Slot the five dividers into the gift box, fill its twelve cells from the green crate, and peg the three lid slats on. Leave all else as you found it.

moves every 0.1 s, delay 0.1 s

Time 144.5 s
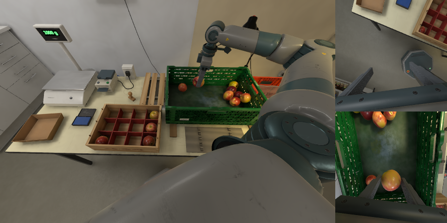C555 R546615386496600500476499403069e624552342 L366586241500600500587500548128e348546163 E471555

R432487473499507502500
R433487473499507502500
R433487473500507502500e452498530 Le499501501
R433488473500508502500e448498530
R433489473500508502500e444496529
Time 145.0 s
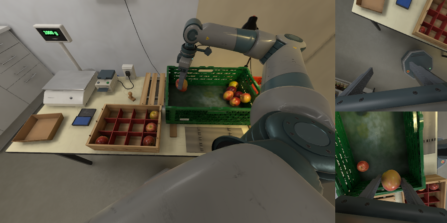C555 R519610375494600500466498406069e607553355 L366586241500600500587500548128e348546163 E471555

R432493472499508503500e442498526 Le499500501
R432497473499507503500
R432503473499507503500
R433509473499507502500
R434513473500507502500
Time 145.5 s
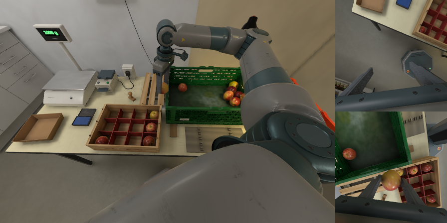C555 R491609365491600500456496410069e584552365 L366586241500600500587500549128e348546163 E471555

R434514473500507502500
R434515474500508502500
R435515473499508502500e432511504
R435516473499508503500e435509501
R435516473499507503500
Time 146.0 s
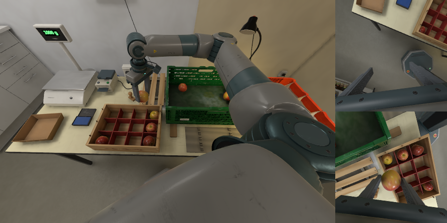C555 R464616354490599500447495416069e557556370 L366586241500600500587500549128e349546163 E471555

R434515474500507503500
R434515474500507502500
R434515474500507502500
R435515474499507503500
R435515474499507503500
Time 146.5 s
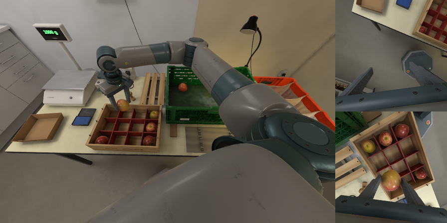C555 R437622344488599500438492422069e529560367 L366585241500600500587500549128e349546163 E471555

R436515475499508503500
R439515476500508502500
R445514479500507502500
R461514484
R477514491
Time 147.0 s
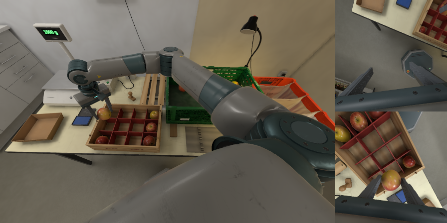C555 R412629334486599500431490428069e505565358 L366585241500600500587500549128e349546163 E471555

R491510496
hold
hold
hold
hold
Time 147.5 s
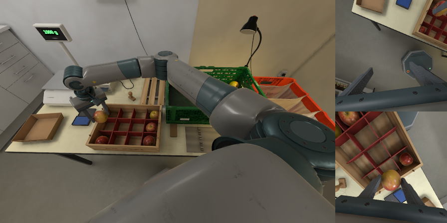C555 R407632332485599500430489429069e500567355 L367585241500600500587500548128e349546163 E471555

hold
hold
R503498501
hold
hold
hold
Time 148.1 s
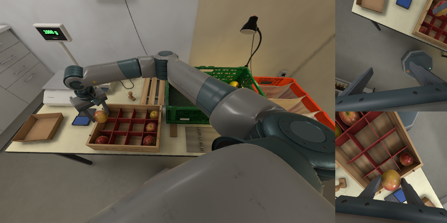C555 R408632333485599500430489429069e500567355 L367585241500600500587500549128e349546163 E471555

hold
R502509499
R502520499
R502534499
R501541499
R501544500
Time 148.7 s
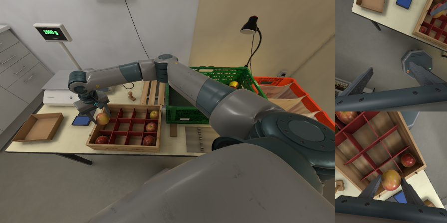C555 R408640333485599500430490429069e501570355 L367585241500600500587500549128e349546163 E471555

R501542500
R501537499
R501531499
R501524499
R502519499500500501510
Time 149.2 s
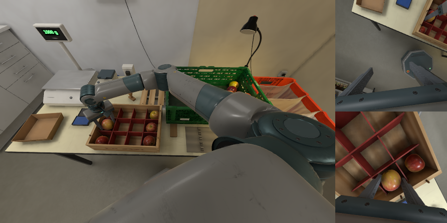C555 R408656333485599500430490429069e501580352 L367585241500600500587500548128e349546163 E471555

R501511500500500501505
hold
hold
hold
hold
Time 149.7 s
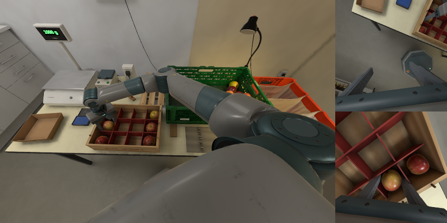C555 R408660333484599500430489429074e501583351 L366585241500600500587500549128e349546163 E471555

hold
R502486499
R502472499
R501453500
R503442501
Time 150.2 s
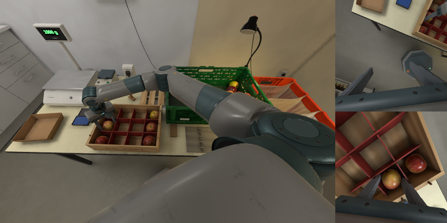C555 R408655333484599500430489429074e501581352 L367585241500600500587500548128e349546163 E471555

R511440506500502499500
R522446514500503499513
R538459525500505498500
R549471533499506498500
R557479538499507498500
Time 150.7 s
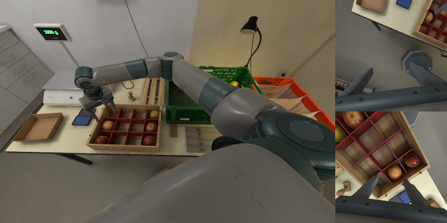C555 R415634338485599501428490432087e506569358 L367585241500600500587500549128e349546163 E471555

R560482540499507498500
R560482541499507498500e556486519
R560483540499507498500
R560483541499507497500
R561484540499507497500
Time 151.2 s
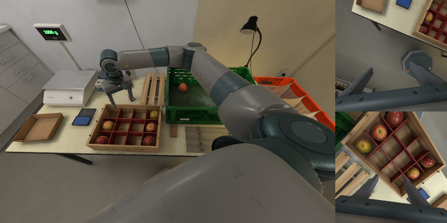C555 R439627354487599501421491439087e529564367 L366586241500600500587500549128e349546163 E471555

R560483541499507497500
R560483540499507498500
R560483541499508498500
R561483540499508498500
R561483540499508498500
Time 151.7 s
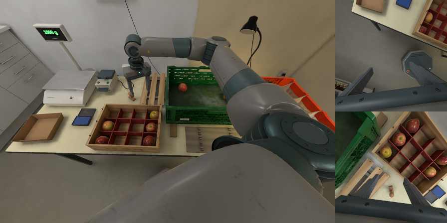C555 R462621371490600501415492448087e552560370 L366586241500600500587500548128e349546163 E471555

R561483540499507497500
R561487541499507497500
R561491541499507497500e543491493
R562496542499508498500e541493492
R562498541500508498500e539495491
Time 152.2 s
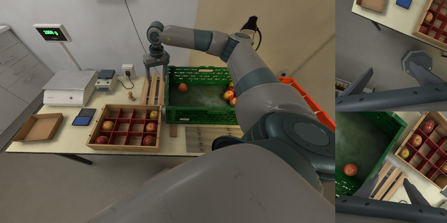C555 R486616388494600500410494457087e572556368 L366586241500600500587500549128e348546163 E471555

R562500542500508497500e534497491
R562501541500507497500e531496491
R561503541500507497500
R561507540500508497500
R558518538500507497500
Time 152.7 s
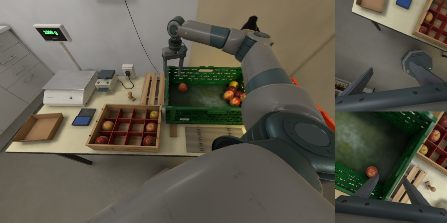C555 R511616405497600500406497467087e587554364 L366586241500600500587500548128e348546163 E471555

R553529535500506498500
R545540530501505498500
R536543524501505498500
R524537515
R514528509
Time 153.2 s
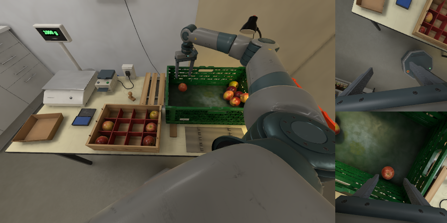C555 R530630418500600499403500475087e593558361 L366585241500600500587500548128e348546163 E471555

R507516503
hold
hold
hold
hold
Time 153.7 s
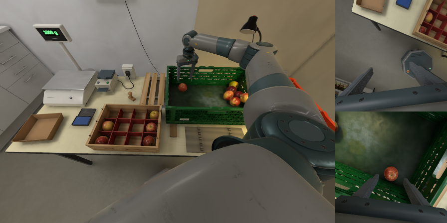C555 R532635420500600500403500476087e594561361 L366586241500600500587500548128e348546163 E471555

hold
hold
R499499499
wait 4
R500509501500500500493
R500519503
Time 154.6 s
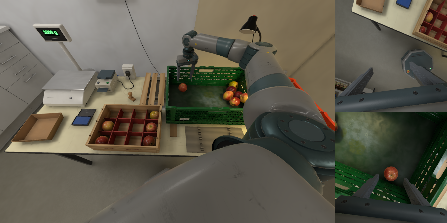C555 R532635420500600500403500476087e594561361 L366586241500600500587500548128e348546163 E471555

R500534503
R500542503
R500543502
R500538501
R500529500
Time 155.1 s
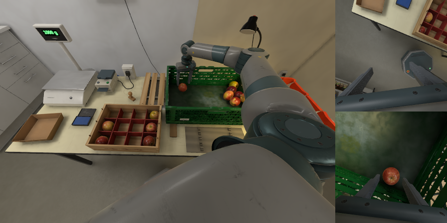C555 R532650421501600500403500476080e591567361 L366586241500600500587500548128e348546163 E471555

R501521499
R500511499
R501505499
hold
R501500500500500501493
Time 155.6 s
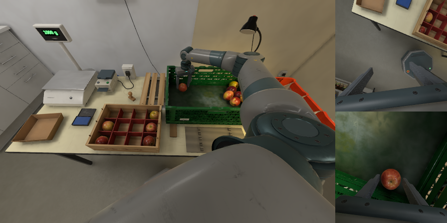C555 R531657421500600500403500476080e589571361 L366586241500600500587500548128e348546163 E471555

hold
R500499499500500500493
R500499499
R500499499500500500493
hold
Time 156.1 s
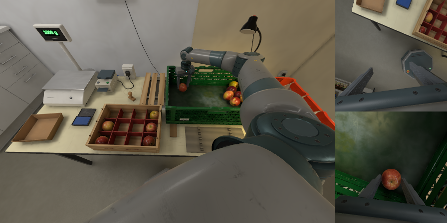C555 R531657421500600500403500476069e589571361 L366586241500600500587500549128e348546163 E471555

R501499499500500500493
R501499499500500500504
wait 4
R501487499
R501473500
R500455500
R500443499e504474503
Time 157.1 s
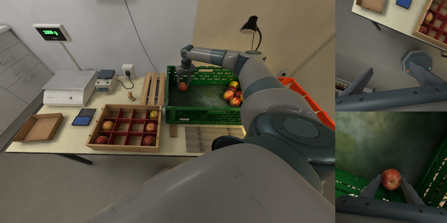C555 R532652421500600500403500476069e590570361 L366586241500600500587500548128e348546163 E471555

R499434498
R496431494
R488435485500498500500
R478442473500495500500
R469452462500493500500
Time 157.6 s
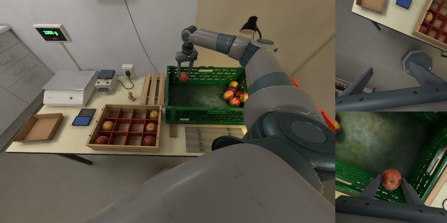C555 R529627419500600500403500475069e593559361 L366586241500600500587500549128e348546163 E471555

R463459455499493500500
R459464451499492500500
R457467450499492500500
R455474448499491500500e480489508
R455482446499492500500
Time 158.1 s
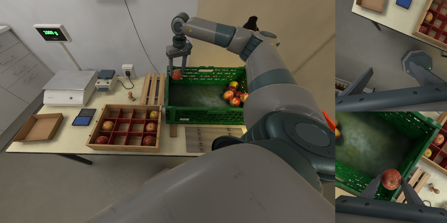C555 R514612401500600501406500465069e591553363 L366586241500600500587500548128e348546163 E471555

R453490444499491500500
R453496444499491500500
R453501444499491501500
R453506444499492501500
R454513445500492501500
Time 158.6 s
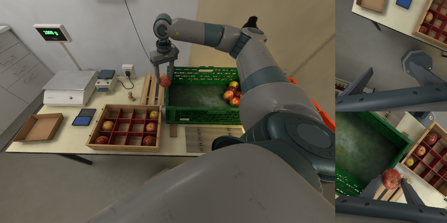C555 R495609379500600500411500454069e580552367 L366586241500600500587500549128e348546163 E471555

R455518446500492500500e455510508
R456522447500491500500e454510507
R457524447499491500500
R456524447499491501500
R457523448499492501500
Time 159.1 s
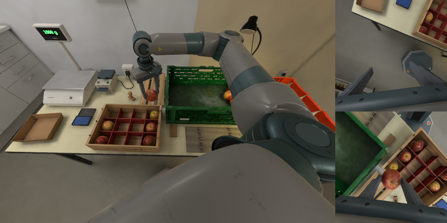C555 R476616357500600500418501443069e562555370 L366585241500600500587500548128e348545163 E471555

R457523448500492501500
R457524448500492501500
R460524451500492500500
R464523457500493500500
R475521469500495500500
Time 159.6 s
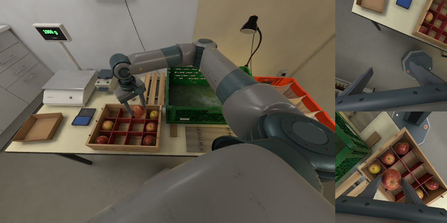C555 R459626337500600500425500434069e539562369 L366585241500600500587500549128e348546163 E471555

R486519482
R496513492
hold
hold
hold
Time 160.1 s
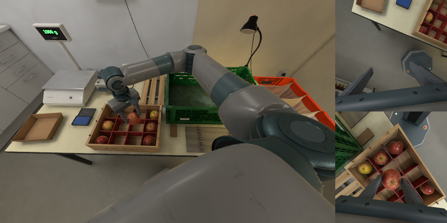C555 R454633331500600500427500432069e530567367 L366585241500600500587500548128e348546163 E471555

hold
R501509499
R501520500
R501533499
R501541500500500501500
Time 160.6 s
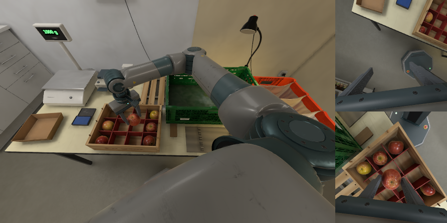C555 R453637331500600500427500432069e530568366 L366585241500600500587500549128e348546163 E471555

R501544500
R501543499
R502537499e501519494
R501531499
R501525500
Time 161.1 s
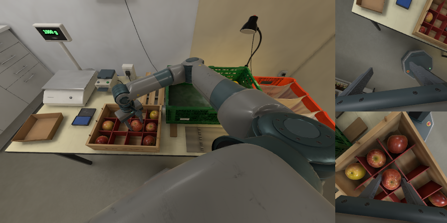C555 R453654331500600500427500432069e531579364 L366585241500600500587500549128e348546163 E471555

R501519499500500500510
R502512500500500500504
hold
hold
hold
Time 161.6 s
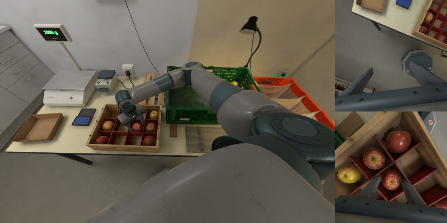C555 R453661331500600500427500432073e532583363 L366586241500600500587500549128e349546163 E471555

hold
hold
R501486500
R501471500
R500452500
R503440500
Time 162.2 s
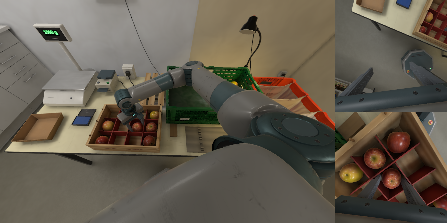C555 R453658331500600500427500432073e532581363 L366586241500600500587500548128e349546163 E471555

R513436502500498500500
R527439506500497500516
R541445510500495500500
R552451513500494500500e550466511
R558455515499493499500
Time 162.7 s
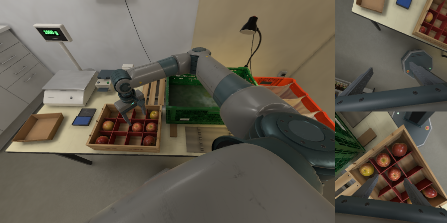C555 R460634333499600500429500430089e538568368 L366586241500600500587500549128e349546163 E471555

R562458516499493499500
R565465517499492499500
R568473518500492499500
R572484519500491499500
R573492519500491499500
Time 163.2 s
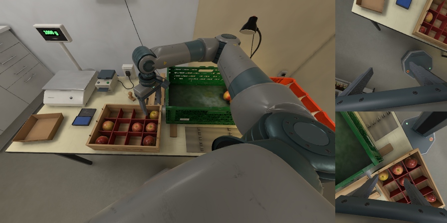C555 R484618339499600500436500423089e564557370 L366586241500600500587500549128e349546163 E471555

R575497519499491499500e582495477
R574499519500491499500e581494472
R574499519500491500500e581494465
R574500519500491500500e577493460
R574499519500491499500
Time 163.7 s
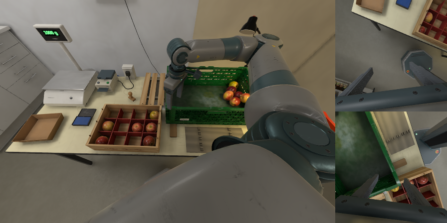C555 R513616348499600500447500415089e597554360 L366586241500600500587500549128e348546163 E471555

R574499519500491499500
R574499519500491499500
R574500519500491500500
R574500519500491500500
R573499519500491499500
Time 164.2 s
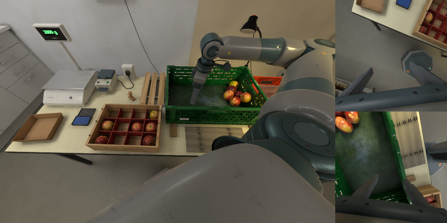C555 R542616356499600500458499409089e626551340 L366585241500600500587500548128e348546163 E471555

R573499519501491499500
R573499519501491499500
R574499519501491499500
R574499519500491499500
R574499519500491499500
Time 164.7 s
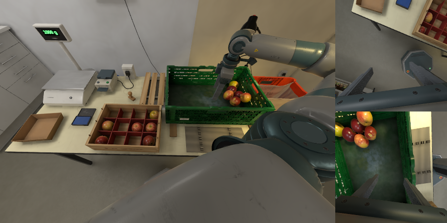C555 R572616364499600500470499405089e644548318 L366585241500600500587500548128e348546164 E471555

R573499519500491500500
R573499519501491500500
R573499518501491499500e512497473
R573499519501491499500e509499478
R573499519501491499500e506500484
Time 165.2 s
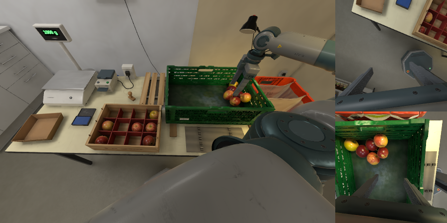C555 R601616372499600499483499402089e651545303 L366585241500600500587500548128e348546164 E471555

R573500519501491499500e504499489
R571502518500491499500e502499494
R563511516500492499500e501502498
R551521513501494499500e499501503
R533525508501496499500e499501503
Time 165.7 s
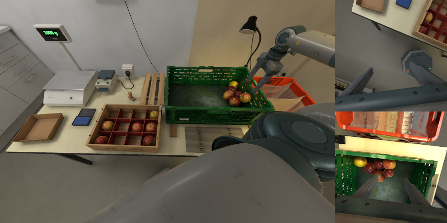C555 R630617380499600499495499400089e652546299 L366586242500600500587500548128e348546163 E471555

R517523504e499502504
R506515501e499501503
hold
hold
hold
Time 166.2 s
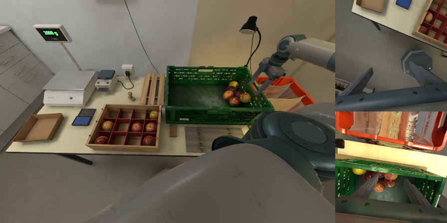C555 R639626383500600500499500400089e652547300 L366586242500600500587500548128e348546163 E471555

hold
hold
R499509499500500500493
R499519499
R499533499
R499540499
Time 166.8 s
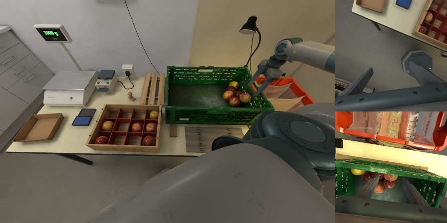C554 R638630383500600499499499400082e652547300 L366586242500600500587500548128e348546163 E471555

R499541499
R499536499
R499528499
R500520498
R500511499
